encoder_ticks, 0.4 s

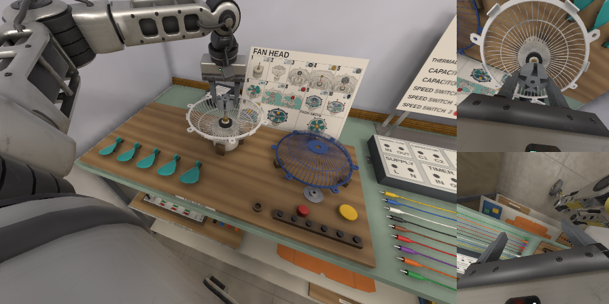R joints 77 111 -50 140 -66 103 -15, 206 -365 258, 0 0 -100, -76 65 0, 110. L joints 105 54 -100 94 -90 88 -115, 502 301 210, 15 8 -99, -44 90 0, 54. Torso joints 425. Base. Head 32 47. Camera 107 42 478, 58 36 -73, 53 -85 0
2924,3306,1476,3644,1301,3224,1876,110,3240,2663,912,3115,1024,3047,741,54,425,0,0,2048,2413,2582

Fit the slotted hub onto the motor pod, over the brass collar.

2924,3307,1475,3643,1301,3224,1875,110,3192,2667,898,3126,993,2996,754,44,425,0,0,2048,2413,2582
